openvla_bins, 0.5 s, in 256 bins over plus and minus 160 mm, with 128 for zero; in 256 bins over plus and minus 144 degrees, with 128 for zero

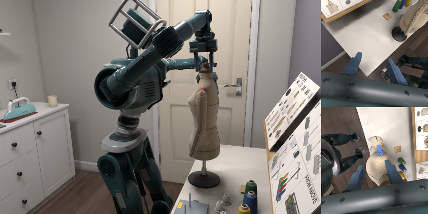R 188 -166 1161, 8 95 31, 93 4 -36, 50. L 287 -80 1501, 21 90 -38, -95 9 -31, 60. Base. Camera 1437, -2 -97 -26

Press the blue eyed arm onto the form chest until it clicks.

53 119 61 129 140 123 115 128 128 128 128 128 128 138 128 128 128
